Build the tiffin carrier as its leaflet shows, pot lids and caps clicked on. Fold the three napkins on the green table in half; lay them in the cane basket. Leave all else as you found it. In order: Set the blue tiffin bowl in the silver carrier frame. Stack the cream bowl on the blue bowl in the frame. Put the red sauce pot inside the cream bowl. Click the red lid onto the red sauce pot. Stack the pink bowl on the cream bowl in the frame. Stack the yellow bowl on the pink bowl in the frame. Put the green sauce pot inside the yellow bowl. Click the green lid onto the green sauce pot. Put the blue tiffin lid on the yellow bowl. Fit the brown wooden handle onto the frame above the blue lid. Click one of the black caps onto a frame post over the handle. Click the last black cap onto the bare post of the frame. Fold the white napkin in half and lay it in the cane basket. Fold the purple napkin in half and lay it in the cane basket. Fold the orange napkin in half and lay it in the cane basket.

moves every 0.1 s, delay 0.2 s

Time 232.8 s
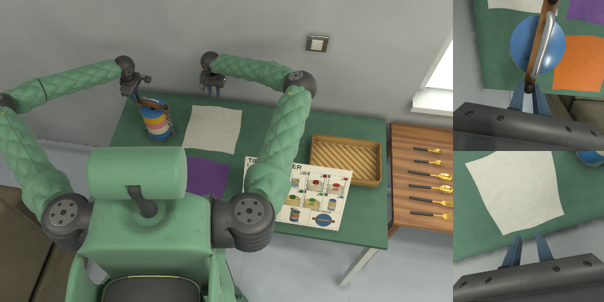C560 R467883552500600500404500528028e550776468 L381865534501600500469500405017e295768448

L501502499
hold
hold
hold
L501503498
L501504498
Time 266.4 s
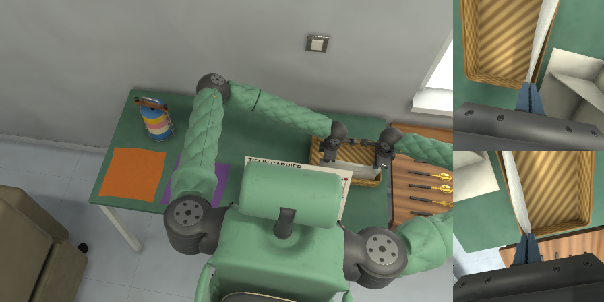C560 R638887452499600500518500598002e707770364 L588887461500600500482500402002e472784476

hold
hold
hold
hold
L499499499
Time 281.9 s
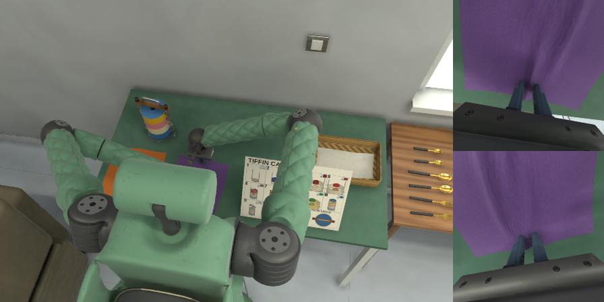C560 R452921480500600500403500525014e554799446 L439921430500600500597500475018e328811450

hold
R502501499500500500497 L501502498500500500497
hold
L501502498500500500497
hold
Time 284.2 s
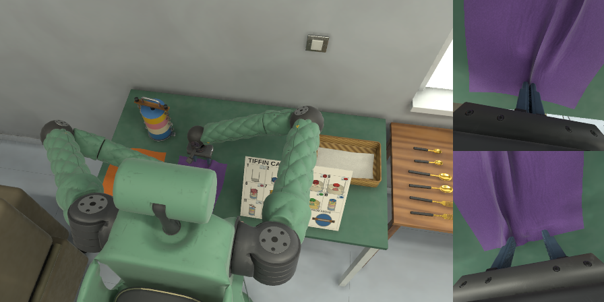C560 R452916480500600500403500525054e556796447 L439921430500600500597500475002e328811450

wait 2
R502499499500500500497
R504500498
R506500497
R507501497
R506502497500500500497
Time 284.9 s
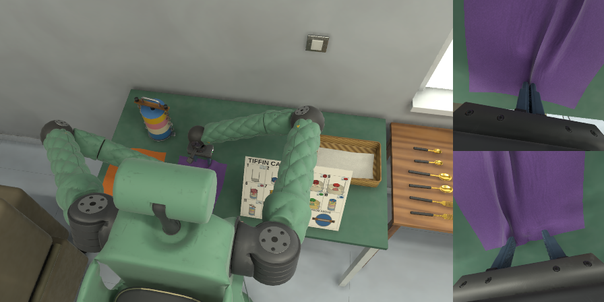C560 R453916480500600499403500525051e556796447 L439921430500600500597500475002e328811450

R503504497
R501505498
R501506499
R501506499
R501506499
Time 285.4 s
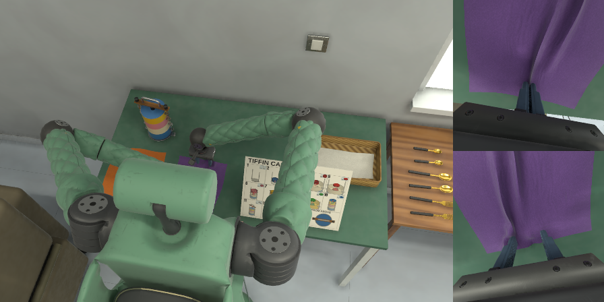C560 R454919479500600499403500525048e557797446 L439921430500600500597500475002e328811450

R501504499501500501497
R501503499
R501502499500500500500
hold
hold
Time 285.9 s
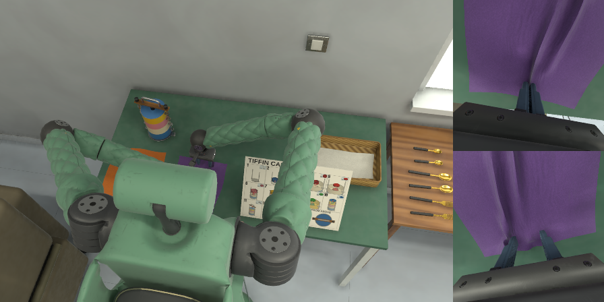C560 R454921479500600500403500525045e557799446 L439921430500600500597500475002e328811450

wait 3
R501502499500500501497
hold
hold
R500502499500500501497
hold
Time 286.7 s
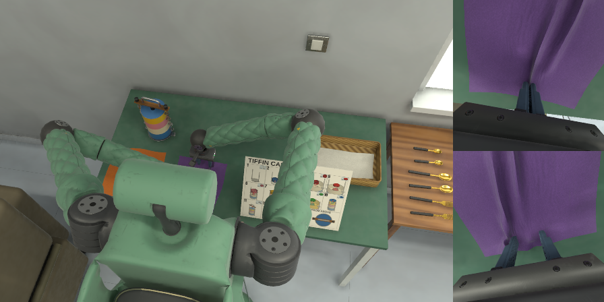C560 R454921479500600500403500525043e557799446 L439921430500600500597500475002e328811450

R500502499500500501497
hold
R500502499500499501497
hold
R500502499500500501497
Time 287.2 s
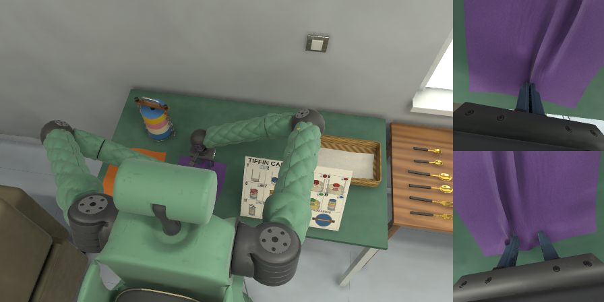C560 R454921479500600500403500525037e557799446 L439921430500600500597500475002e328811450

hold
R500502499500500501497
hold
R500502498500500501497
hold
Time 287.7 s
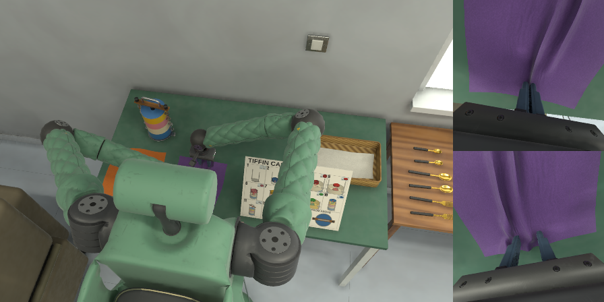C560 R454921479500600500403500525033e557799446 L439921430500600500597500475002e328811450

R500502498500500501497
hold
R500502498500500501497
hold
R500502498500499501497
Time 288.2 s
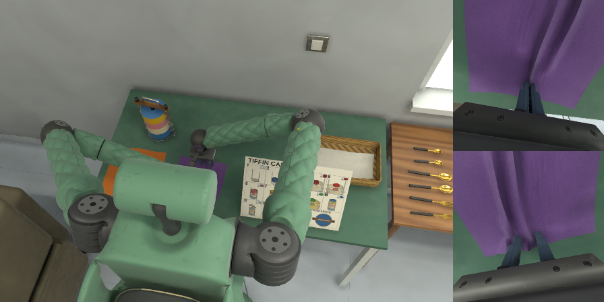C560 R454921479500600500403500525027e557799446 L439921430500600500597500475002e328811450

hold
R500502499500500500497
hold
R500502499500500501497
hold
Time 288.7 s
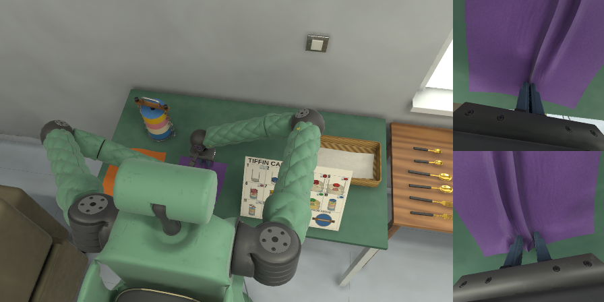C560 R454921479501600500403501525023e556799446 L439921430500600500597500475002e328811450

R501502498500500501497
hold
R501502498500500500497
hold
R500502499500500501497
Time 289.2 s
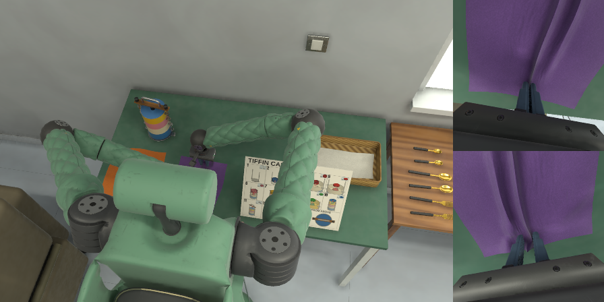C560 R454921479500600500403500525017e557799446 L439921430500600500597500475002e328811450

hold
R501502498500500500497
hold
R500502499499500501497
hold
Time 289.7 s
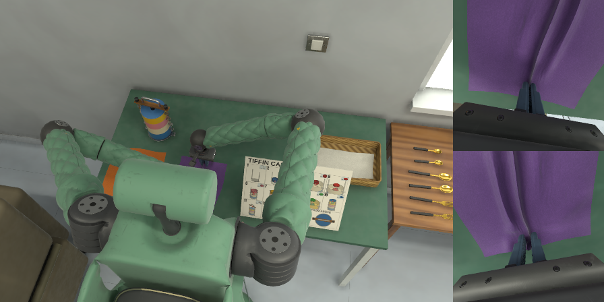C560 R454921479500600500403500525012e557799446 L439921430500600500597500475002e328811450

hold
hold
hold
R501501498500500500496
R501500498500500500504
R501500499500500500504
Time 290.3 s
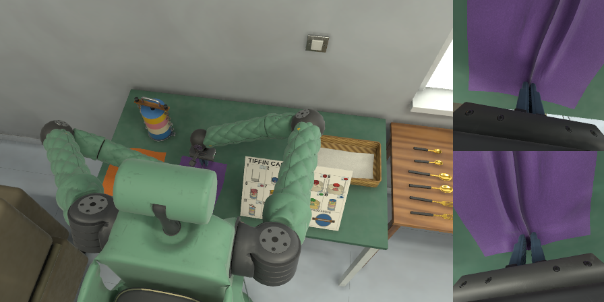C560 R454921479500600499403500525010e557799446 L439921430500600500597500475002e328811450

hold
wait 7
R501496498 L500498498
R500492498 L500493498e501494504
R500486499 L501486499
R500480499e499489503 L502481499
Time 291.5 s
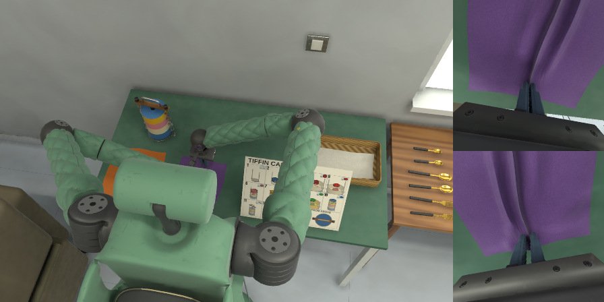C560 R454921479500600499403500525009e557799446 L438921430500600500597500475002e328811450

R500476499 L501477499
R499474499 L501474498
R499474499 L501473499
R499473499 L501473500e496485503
R499473499 L501474499e497484504
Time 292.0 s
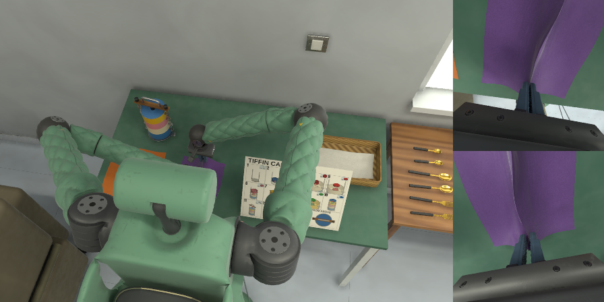C560 R454911479500600499403500525009e559792447 L438911430500600500597500475002e326806451

R499474500 L501474498
R500473500 L501473499
R500474499 L501474499
R499475499 L501476499
R500480499 L501480498
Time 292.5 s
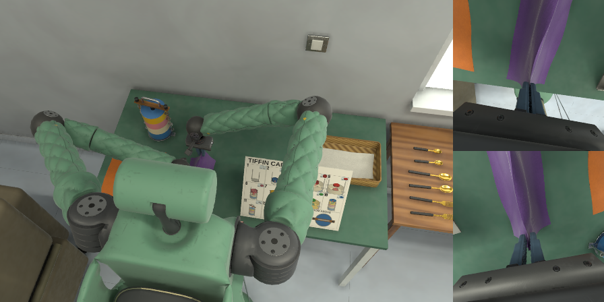C560 R453897479500600499403500525009e561784448 L438897430500600500597500475002e323799452

R500484499 L501484499e499490502
R500488499 L501488499e500491503
hold
hold
R501498499
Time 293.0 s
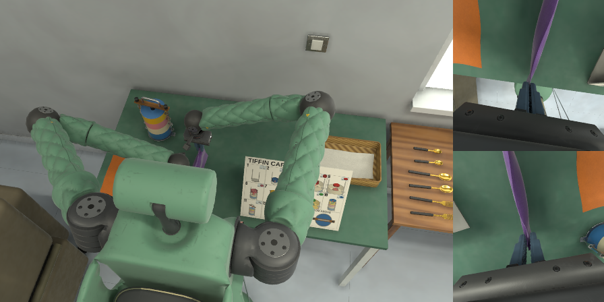C560 R452888479500600499403500525009e562778448 L439888430500600500597500475002e322794453

hold
hold
hold
hold
R502500499 L502499499
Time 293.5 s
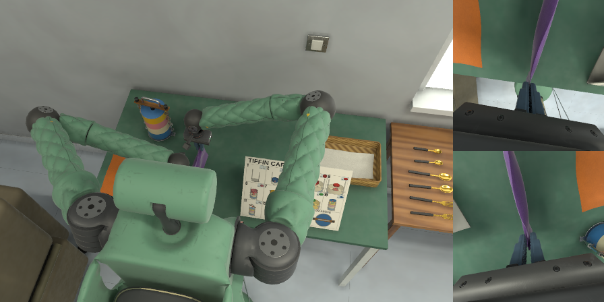C560 R452887479500600499403500525009e563778448 L438887430500600500597500475002e322794453

hold
hold
hold
hold
hold
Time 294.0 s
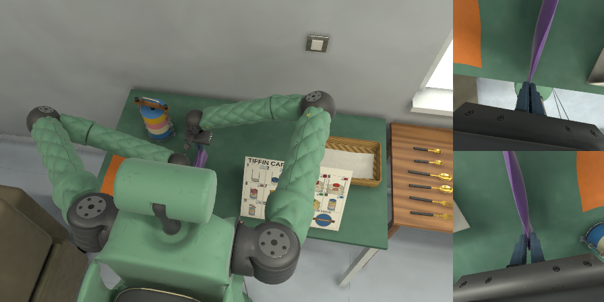C560 R453888479500600499403500525009e563778448 L439887430500600500597500475002e322794453

hold
hold
R498501499 L498502499
R495504499 L495505499
R491507499 L491508499
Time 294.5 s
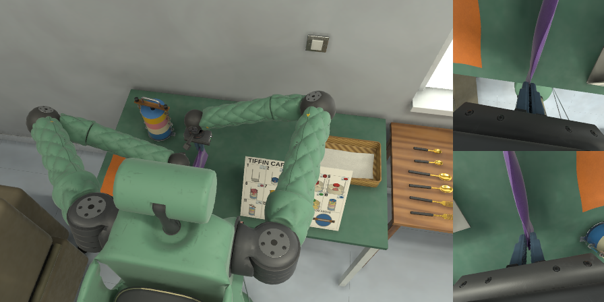C560 R453888479500600499403500525009e563778448 L439887430500600500597500475002e322794453

R488510499 L488510498
R485513499 L485513498
R483515499501500501500 L483515499
R482516499 L482516499
R482516500 L483516499e490499488
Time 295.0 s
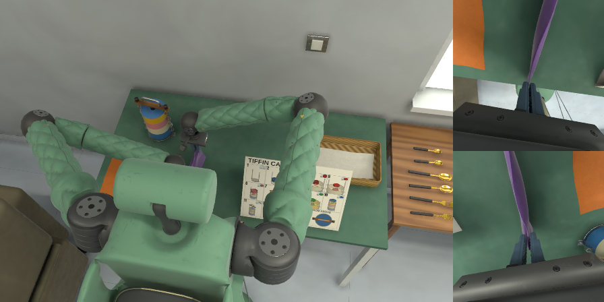C560 R447893481500600499403500525009e557783450 L433893431500600500597500475002e317795449

R482516500 L483517499e491499489
R483516499 L482517499e491499488
R483515500 L482516499
R482515500 L482515499
R482517499 L482516499
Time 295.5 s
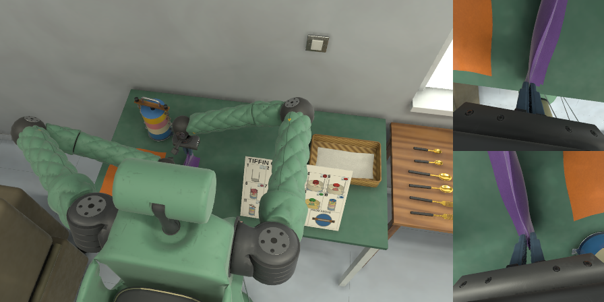C560 R437902483499600500403500525009e546790451 L423902433500600500597500475002e310795443

R482516499 L482516499
R483515500 L483516499
R483515499 L483515499
R485514500 L485514499e496499494
R486512499 L486512499e497498496
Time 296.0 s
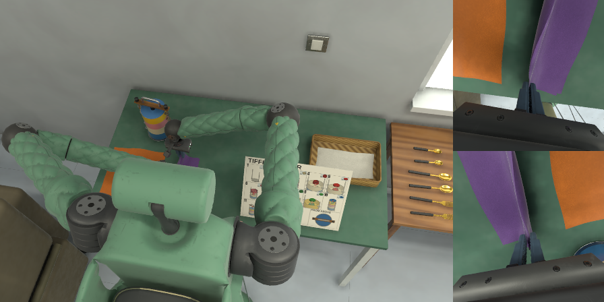C560 R427912485499600500403499525009e535798451 L413912435500600500597500475002e304796436

R490508500 L490509499
R493505499 L493506499
L497502499
L500499499
R501499499
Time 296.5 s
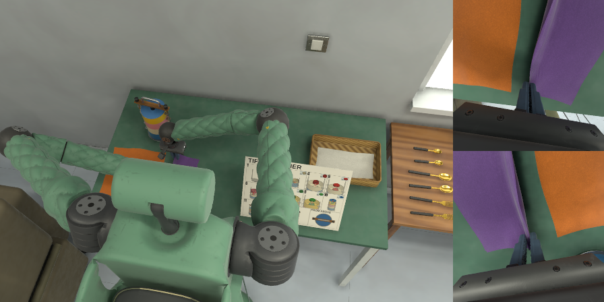C560 R420918487499600500403499525009e527803451 L406918436500600500597500475002e301796433

R501499499
R501498499 L501498499
R502492499 L502493499
R504486499 L504487499
R506478499 L506479499
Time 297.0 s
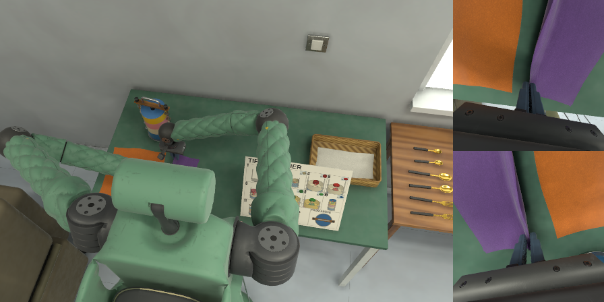C560 R420918487499600500403499525009e527803451 L406918436500600500597500475002e300796433

R508471499e505485505 L508472499
R509465499e506480506 L510465498
R510461499 L510461498
R511459499 L510459499e498483503
R511460499 L511460499e499483505
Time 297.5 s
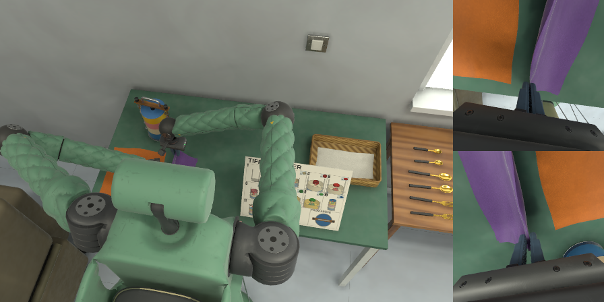C560 R423907486499600500403499525009e532794452 L409907436500600500597500475002e299792433

R515462501499502499500 L511462502500502500500
R520463504499505499500 L511464506500505500500
R529470509500511500500 L510471512500511501500
R537478513500516500500 L510478518500516501500
R541484515500518500500 L509484522500518500500e509485517
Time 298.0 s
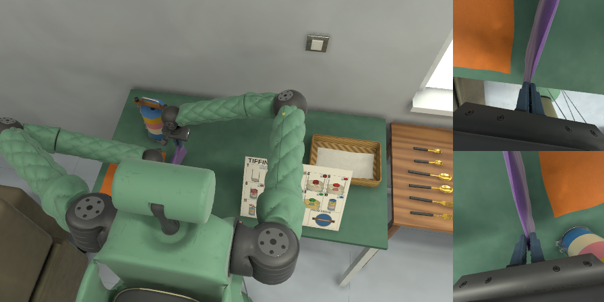C560 R430886486500600499404500529009e543781453 L414886436500600500596500472002e299783435

R540488514500518500500 L508488524500518500500
R539490513500518500500 L508490525500518500500
R537490511500518500500 L508490525500518500500
R538489511500519500500 L508490527500519500500
R537489509500519500504e527494495 L509490527500519500500
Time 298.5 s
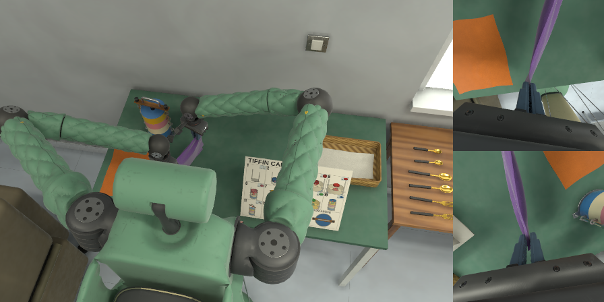C560 R451878489499600500418499557009e562776449 L421878447500600500583500444002e304777442

R537490508500518500504 L510490528500518500500
R536489508500518500500 L511489530501518500500e517490521
R535490507500518500504 L512490530501518500500e518488522
R535490506500518500500 L514490531501518500500e519492522
R538492505500518500500 L518491531500518500500e523494525
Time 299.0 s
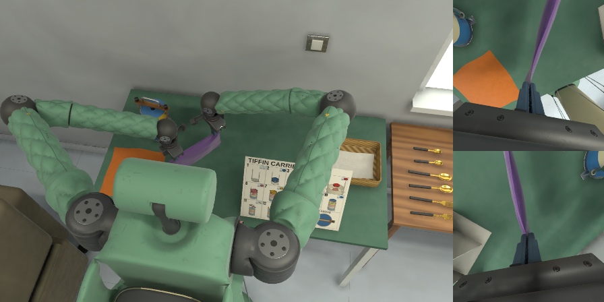C560 R471873491499600500442499581002e579771442 L428874462500600500558500419002e312772450

R540493505500518499500 L522493531500518500500
R542495504500517499500 L527495531500517500500
R543498503500516500500 L530498529500516501500
R543498503500515500500 L533498527501515501500
R543498502500515500500 L534498527501515500500
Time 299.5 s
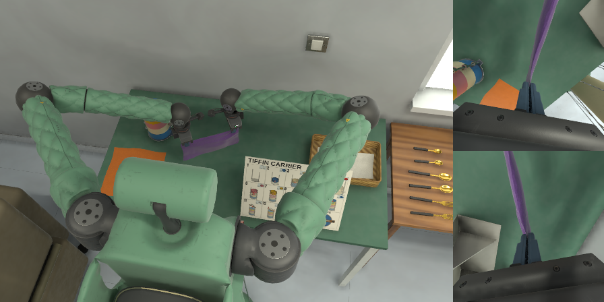C560 R492870491500600500472500596002e595768432 L442870477500600500529499404002e326768460

R541499502500515500500e526501486 L534498527500515500500e537503527
R539499502500514500500e524500486 L534498527500514500500e539501527
R540498502500514500500e524501485 L536498526501514500500e541504526
R539498501500512500500e523502484 L536499523501512500500e538506523
R540498500500510500500e523502483 L538499518500510500500e539505522
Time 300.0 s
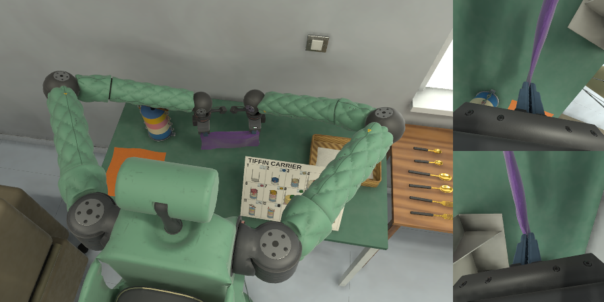C560 R514870488500600500499500600002e610767420 L462870489500600499501499400002e346767470

R540499499500507499500e522502483 L539499511500507500500e539508520
R540499499e521501483 L539498505e539509518
R540499498500502500500e521501482 L540498500501501499500e537507516
R539498498500501500500e520502482 L539498499501501499500
R539498497e519502482 L539499499
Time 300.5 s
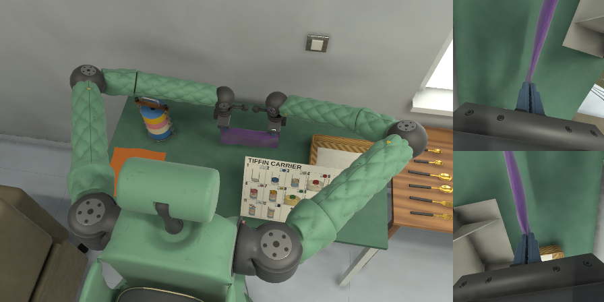C560 R535870485500600500515500599002e623766406 L484870493499600500485500401002e367769477

R539498498e517500483 L538499499
R539499498 L538499498
R538498498500501500500 L538498499500501500500
R538499497 L538498499
R535498498 L535498499e539507508
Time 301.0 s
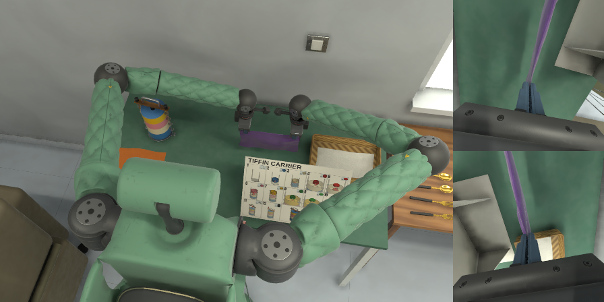C560 R556870480499600500516500599002e633765391 L505870489500600500485500401002e386770480

R530498498500501499500e509499489 L530499499
R522498498 L521498499
R515497499 L514498499
R506498499 L506499499
hold
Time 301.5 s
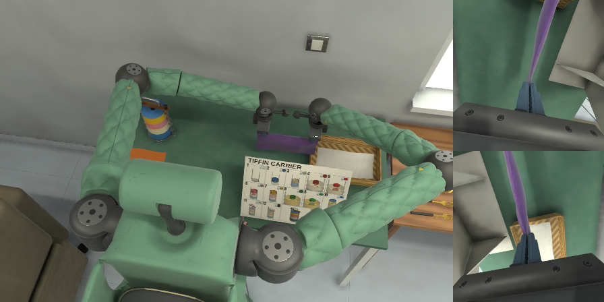C560 R574870476500600500517500599002e639764380 L523870486500600500484500401002e403772480

hold
L499498498
hold
hold
R499498499 L498498499
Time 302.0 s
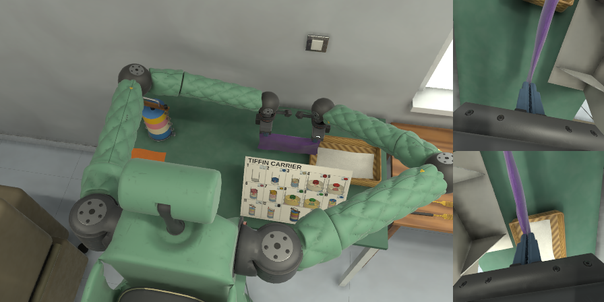C560 R575870476500600500517500599002e640764378 L524870485500600500484500401002e404773480

R497498499 L497498499
L497498499
R498498499
hold
hold
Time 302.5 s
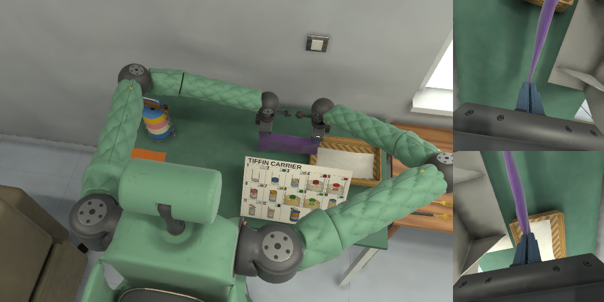C560 R575870476500600500517500598002e640764379 L524870485500600500484500401002e404773480

hold
B501495500
B501488500
B502481500
L502499499 B503475500
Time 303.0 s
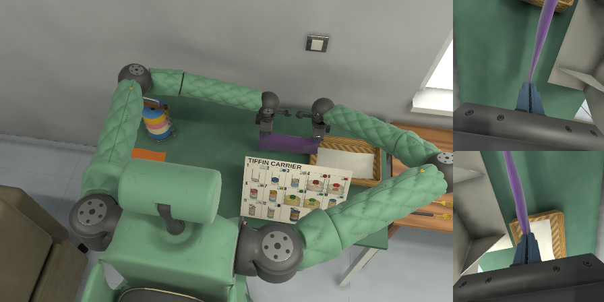C560 R576870476500600500517500598002e640764378 L525870485500600500484500401002e405773480

B504467499
B505462499
B505458499
B505455499
B505453499
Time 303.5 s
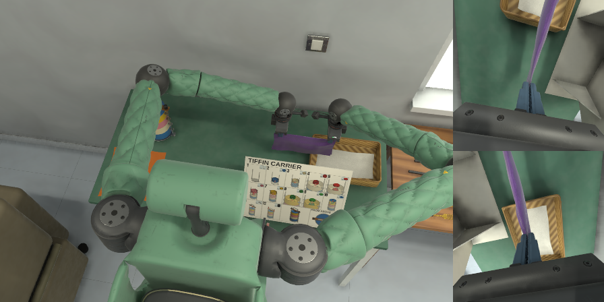C560 R594870475500600500517500598002e656764377 L543870484500600500484500401002e421773479

B506453499
B506454499
B505456499
B505459499
B504464499
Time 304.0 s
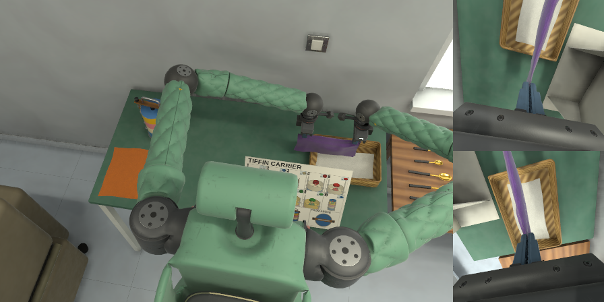C560 R619870472500600500518500598002e680764375 L568870482500600500483500401002e445773477

B504469499
B503474499
B502482500
B501490500
hold
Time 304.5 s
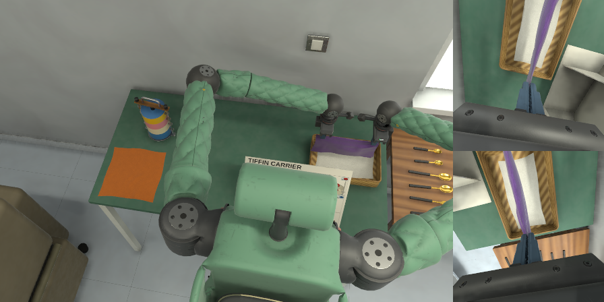C560 R636870471500600500518500598002e699764373 L585870480500600500483500401002e463773476

hold
hold
L500499499500501500500
L502499499
hold
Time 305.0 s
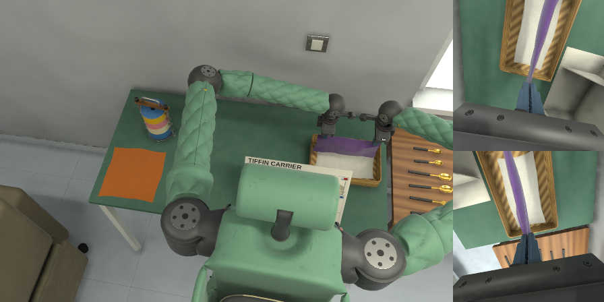C560 R637870471500600500518500598002e701764373 L586870480500600500483500401002e466773476

hold
hold
hold
R499501495 L499501495
R501505491 L501505491
